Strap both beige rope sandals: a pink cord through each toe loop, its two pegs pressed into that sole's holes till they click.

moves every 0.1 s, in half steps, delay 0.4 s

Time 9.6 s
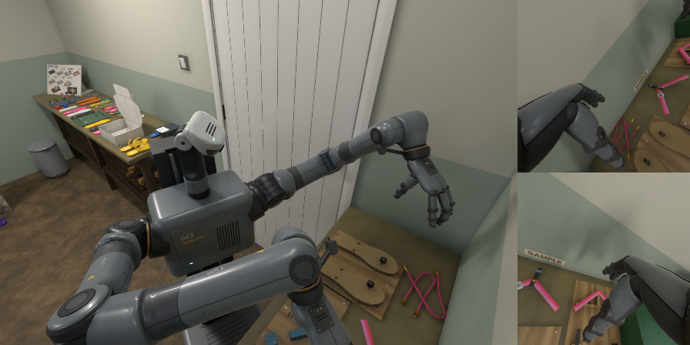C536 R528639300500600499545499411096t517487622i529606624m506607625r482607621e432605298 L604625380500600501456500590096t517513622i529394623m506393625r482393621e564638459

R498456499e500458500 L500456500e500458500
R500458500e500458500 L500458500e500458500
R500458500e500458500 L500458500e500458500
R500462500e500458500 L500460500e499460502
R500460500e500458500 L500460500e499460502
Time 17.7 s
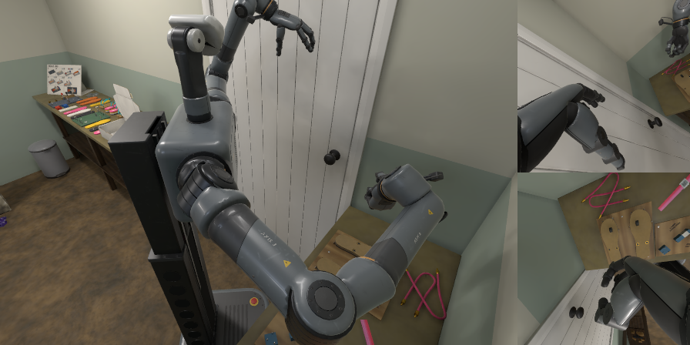C536 R587625411502518598505598482010t517528607i526565609m506544575r487540567e528601305 L527549508525594522406518528096t517513622i529394623m506393625r482393621e444578534

R501500496 B500500537
L501500498 B500500530
B500500523
B500500516
R501500498500502500500 L502498497 B500500508
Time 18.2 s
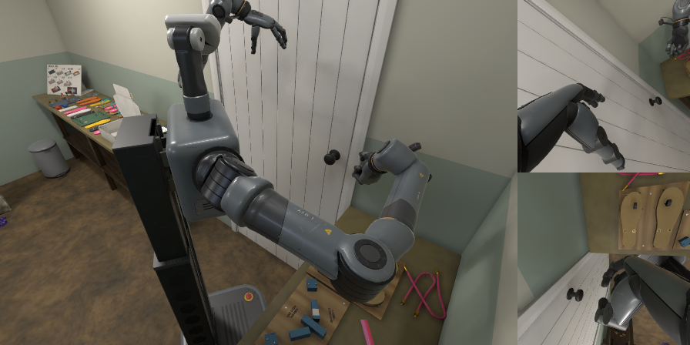C536 R583625439482518597509598484010t517528607i526565609m506544575r487540567e545601321 L504549522520594526402518508096t517513622i529394623m506393625r482393621e421578531

B503500502
B513500499
R503500500 B525500499
B530500499
B524500499
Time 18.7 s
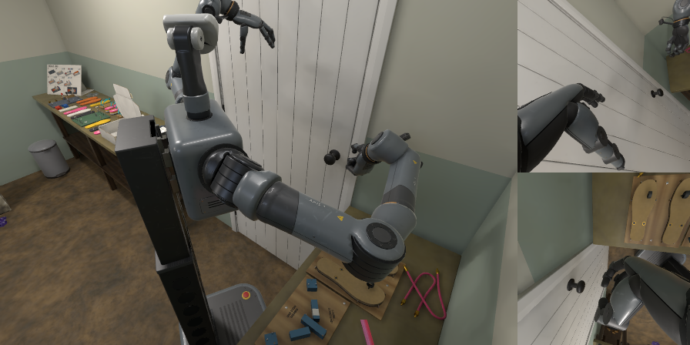C536 R581624446478518596510598484010t517528607i526565609m506544575r487540567e550601326 L499549525518594527402518503096t517513622i529394623m506393625r482393621e415578530

hold
L486496495
hold
R481490492501500498500
hold
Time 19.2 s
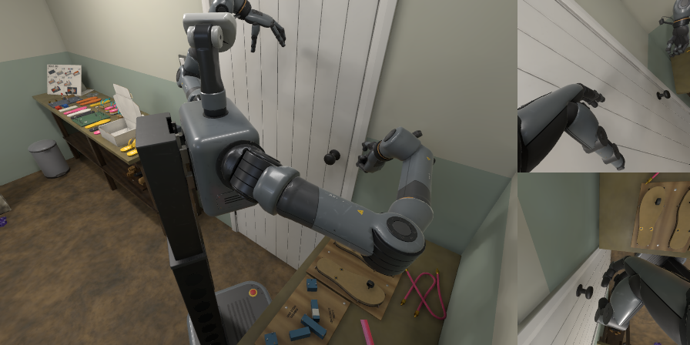C536 R595626451478518596509598484010t517528607i526565609m506544575r487540567e561601330 L513550530518595527402517503096t517513622i529394623m506393625r482393621e426578534

hold
hold
hold
hold
hold
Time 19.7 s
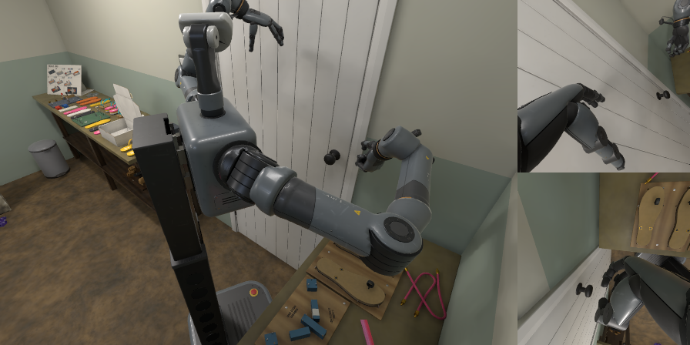C536 R591624449478517596510598484010t517528607i526565609m506544575r487540567e560601329 L508548528519594528402519503096t517513622i529394623m506393625r482393621e426578534

R507522483512526525500
R523548470523552550500
R529556459529560559500
R525550454530560558500
R522550454529562557500
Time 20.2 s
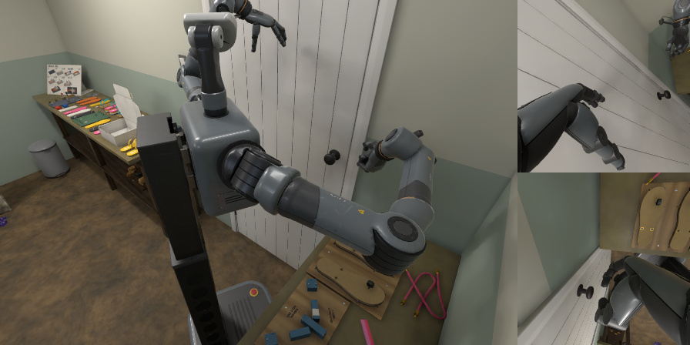C536 R593626449484513598501599487010t517528607i526565609m506544575r487540567e559602328 L509549529519594527402518503096t517513622i529394623m506393625r482393621e426578534

R519548459529562557500
R521546463529562557500
R521544466529560557500
R521544463531560556500
R519542462533560555500
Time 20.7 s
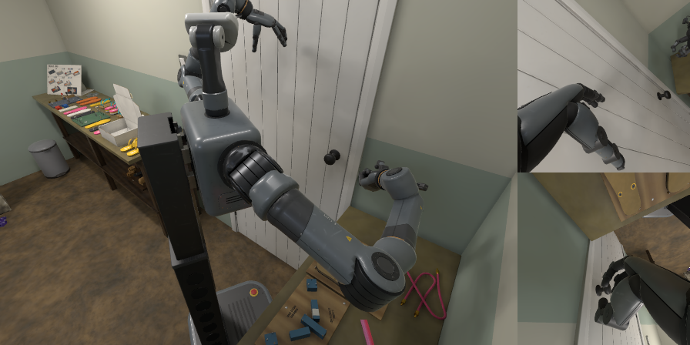C536 R601638438535493593455586524010t517528607i526565609m506544575r487540567e544614315 L510549528518594527402518503096t517513622i529394623m506393625r482393621e426578534

R519542459533560555500
R520542458533560555500
R521542456533560555500
R525540454534562553500
R526540452535562551500
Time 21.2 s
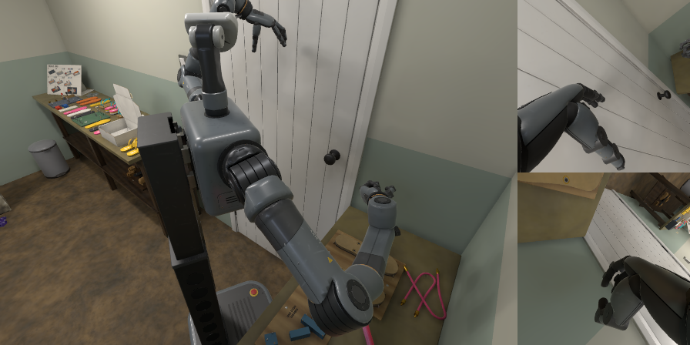C536 R610652425585507552450537578010t517528607i526565609m506544575r487540567e531624312 L510549529518594527402518503096t517513622i529394623m506393625r482393621e426578534

R524538451535562551500
R523538450535562551500
R523538453535562551500
R521538456535562551500
R519538455533564550500
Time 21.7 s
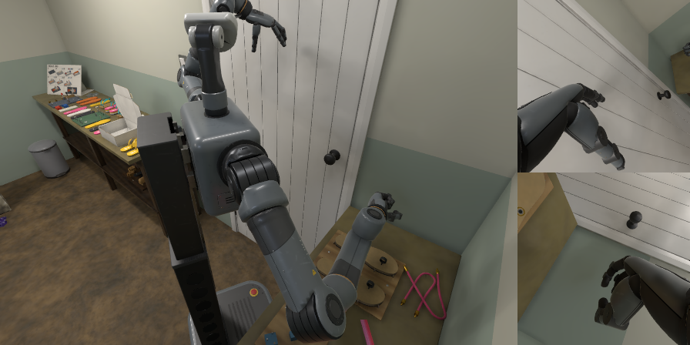C536 R616664412591541511491494599010t517528607i526565609m506544575r487540567e523633313 L510549529518594527402518503096t517513622i529394623m506393625r482393621e426578534

R522540452532566549500
R524540448533566547500
R526538442533566547500
R528538436534568546500
R528540432532568545500
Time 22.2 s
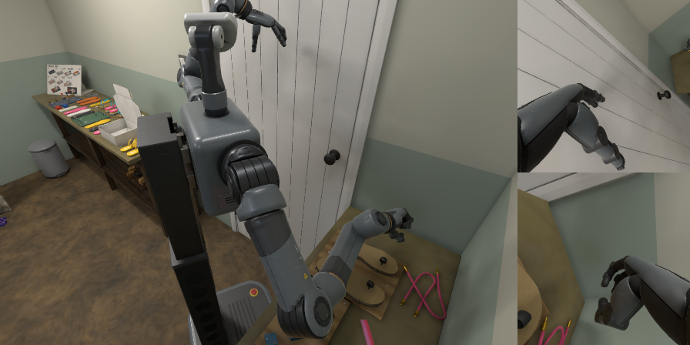C536 R620677398557581485557474578010t517528607i526565609m506544575r487540567e520641320 L510549529518594527402518503096t517513622i529394623m506393625r482393621e426578534

R526542435530562541500
R516552460520538524500
R505564486
R498570499
R499568502
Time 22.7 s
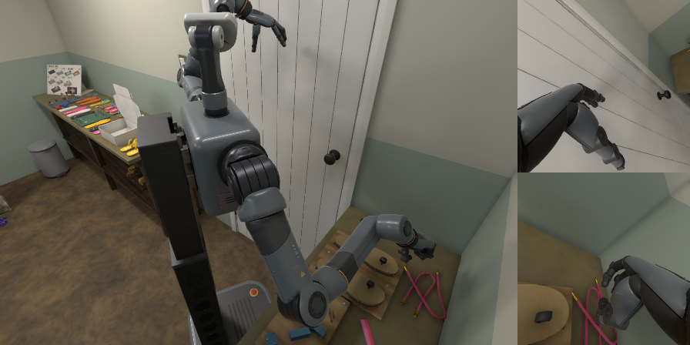C536 R626690379503600498599497515010t517528607i526565609m506544575r487540567e523646329 L510549529518594527402518503096t517513622i529394623m506393625r482393621e426578534

R500542500
R500514500
hold
hold
R500498500499500502500
